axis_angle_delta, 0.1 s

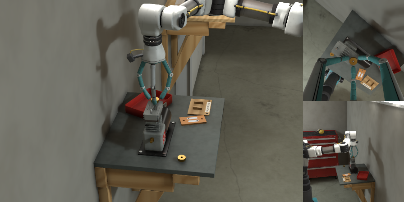R 628 -41 980, 0 1 -100, -3 -100 -1, 35, tips 0 -24 199, 21 12 200, -21 12 199. Base. Camera 567 1456 1832, 4 -87 -50, -100 -3 -4

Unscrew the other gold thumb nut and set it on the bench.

position: 0.1 0.0 -0.3; rotation: 0.69 -0.16 0.70 0.1; gripper: 2.6; thumb: 0.0 0.5 0.0; index: -0.4 -0.3 0.0; middle: 0.3 -0.2 0.0
